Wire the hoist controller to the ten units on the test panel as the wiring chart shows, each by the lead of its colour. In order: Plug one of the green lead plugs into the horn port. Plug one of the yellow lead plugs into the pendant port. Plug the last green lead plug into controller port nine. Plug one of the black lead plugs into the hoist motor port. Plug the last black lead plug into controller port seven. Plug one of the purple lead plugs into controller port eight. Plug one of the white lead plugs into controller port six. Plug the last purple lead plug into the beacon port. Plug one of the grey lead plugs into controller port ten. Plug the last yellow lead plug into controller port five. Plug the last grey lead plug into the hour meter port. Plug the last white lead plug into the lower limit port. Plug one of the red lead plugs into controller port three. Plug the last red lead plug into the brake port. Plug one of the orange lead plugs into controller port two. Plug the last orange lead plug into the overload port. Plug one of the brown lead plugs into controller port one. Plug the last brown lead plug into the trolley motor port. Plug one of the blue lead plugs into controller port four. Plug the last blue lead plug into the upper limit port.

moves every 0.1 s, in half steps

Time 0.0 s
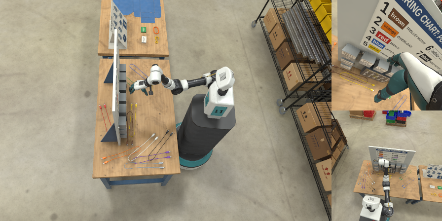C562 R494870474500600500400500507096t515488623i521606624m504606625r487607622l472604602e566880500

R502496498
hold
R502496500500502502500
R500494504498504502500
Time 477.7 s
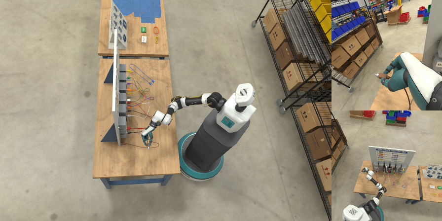C562 R516912394517561423402502480003t515533624i516557625m507545563r490542556l478541551e576925491

R511402503495490497500
R511400503493492498500
R513400502493492498500
R513400502494492500500
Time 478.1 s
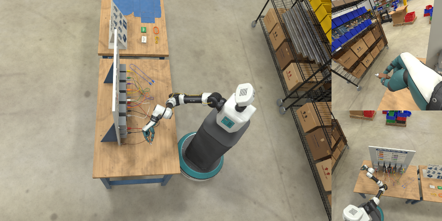C562 R518892394523557421404503474003t515533624i516557625m507545563r490542556l478541551e569914492

R511402503494492500500
R513404502493490498500
R513400502493490498500
R511400503494492500500
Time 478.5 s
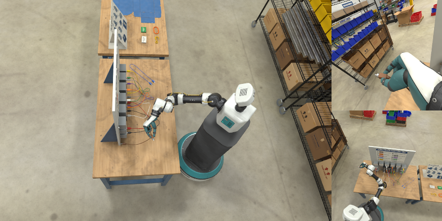C562 R520872395529553420405502467003t515533624i516557625m507545563r490542556l478541551e563906487

R513400501494492500500
R513402501495492497500
R513402502495492497500
R513400502493492498500
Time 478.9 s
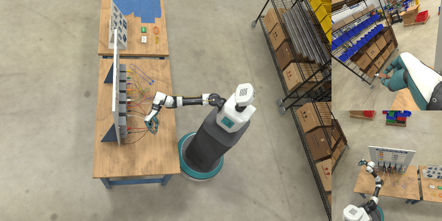C562 R522852396534550420408502462003t515533624i516557625m507545563r490542556l478541551e559898474

R513400502494492500500
R513402502494492500500
R516400504494492500500
R516402504493492498500t504525490r500501500
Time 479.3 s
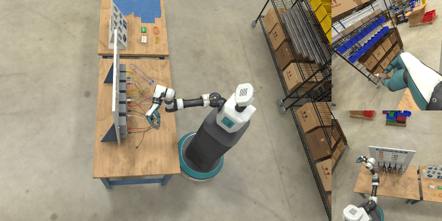C562 R524834396539546420410501457003t515533624i516557625m507545563r490542556l478541551e557885461

R513404502493492498500
R513406502494494500500
R513414502496494499500
R513424502496494499500
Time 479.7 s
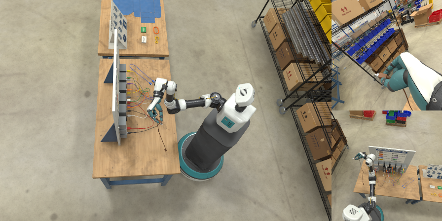C562 R527813397544542421413500451003t515533624i516557625m507545563r490543556l478541551e558868451

R511434501496496499500
R509444502496496499500
R509460502
R506478500
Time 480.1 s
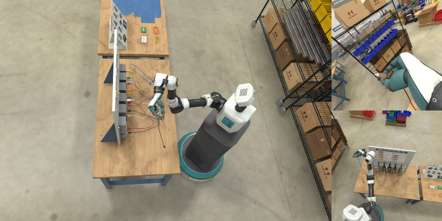C562 R528802397547539421414500448003t515533624i516557625m507545563r490543556l478541551e561857447

hold
hold
hold
hold
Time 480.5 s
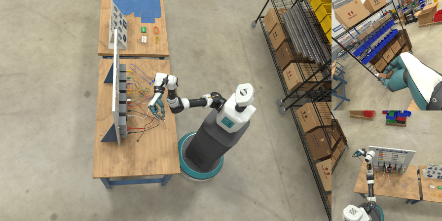C562 R528801397547539421414500449003t515533624i516557625m507545563r490543556l478541551e561856447

hold
R507496502
hold
hold
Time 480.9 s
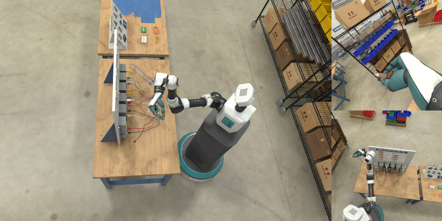C562 R528801397547539421414500449003t515533624i516557625m507545563r490543556l478541551e561856447

hold
hold
hold
hold
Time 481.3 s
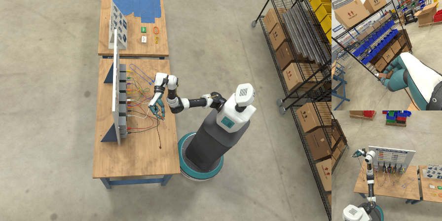C562 R528801397547539421414500449003t515533624i516557625m507545563r490543556l478541551e561856447

hold
hold
hold
hold
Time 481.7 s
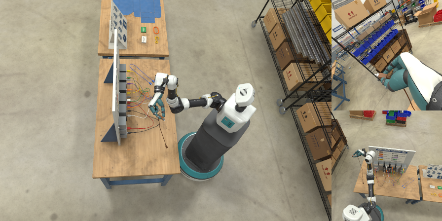C562 R528801397547539421414500449003t515533624i516557625m507545563r490543556l478541551e561856447

hold
hold
hold
hold
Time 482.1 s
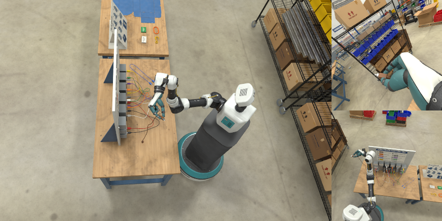C562 R528801397547539421414500449003t515533624i516557625m507545563r490543556l478541551e561856447

hold
hold
hold
hold
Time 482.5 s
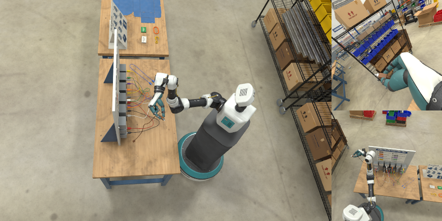C562 R528801397547539421414500449003t515533624i516557625m507545563r490543556l478541551e561856447

hold
hold
hold
hold
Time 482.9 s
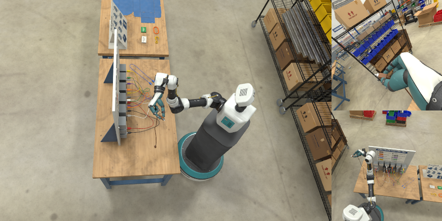C562 R528801397547539421414500449003t515533624i516557625m507545563r490543556l478541551e561856447

hold
hold
hold
hold
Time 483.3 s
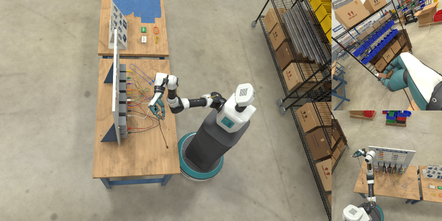C562 R528801397547539421414500449003t515533624i516557625m507545563r490543556l478541551e561856447

hold
hold
hold
hold
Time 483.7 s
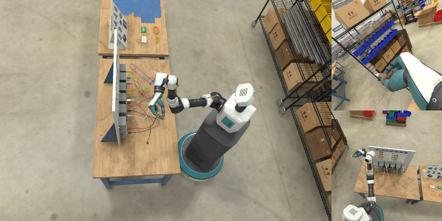C562 R528801397547539421414500449003t515533624i516557625m507545563r490543556l478541551e561856447

hold
hold
hold
hold
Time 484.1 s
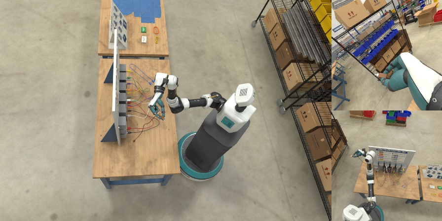C562 R528801397547539421414500449003t515533624i516557625m507545563r490543556l478541551e561856447

hold
hold
hold
hold
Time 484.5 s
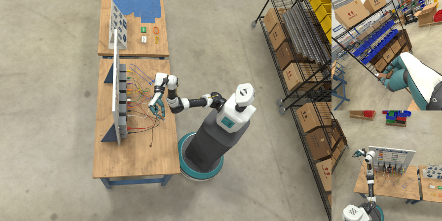C562 R528801397547539421414500449003t515533624i516557625m507545563r490543556l478541551e561856447

hold
hold
hold
hold
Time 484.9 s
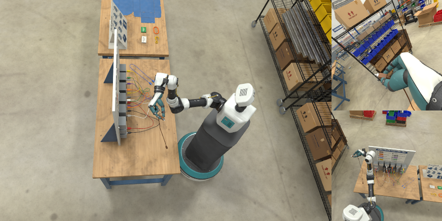C562 R528801397547539421414500449003t515533624i516557625m507545563r490543556l478541551e561856447

hold
Rt505525490i504477490
hold
hold
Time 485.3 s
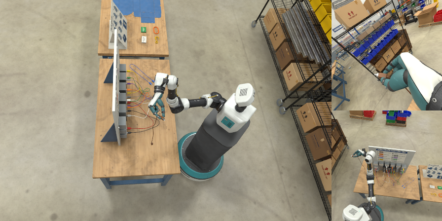C562 R528801397547539421414500449003t516534624i517557626m507545563r490543556l478541551e561856447

Ri503475488
hold
hold
hold
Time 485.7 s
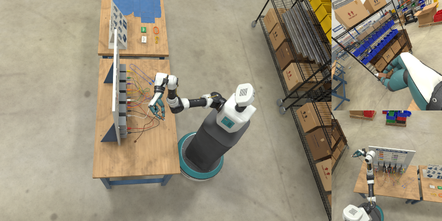C562 R528801397547539421414500449003t516534624i517557626m507545563r490543556l478541551e561856447

hold
hold
hold
hold
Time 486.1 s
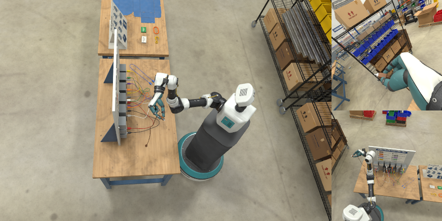C562 R528801397547539421414500449003t516534624i517557626m507545563r490543556l478541551e561856447

hold
hold
hold
hold
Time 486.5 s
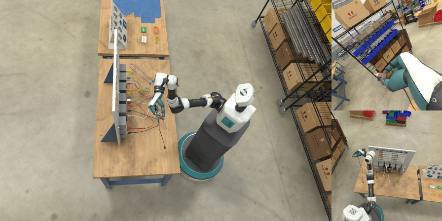C562 R528801397547539421414500449003t516534624i517557626m507545563r490543556l478541551e561856447

hold
hold
hold
hold
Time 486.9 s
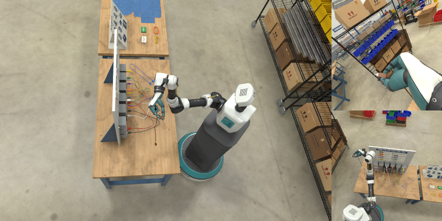C562 R528801397547539421414500449003t516534624i517557626m507545563r490543556l478541551e561856447

hold
hold
hold
hold
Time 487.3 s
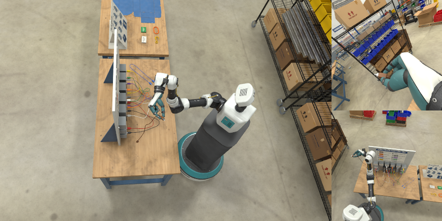C562 R528801397547539421414500449003t516534624i517557626m507545563r490543556l478541551e561856447

hold
hold
hold
hold
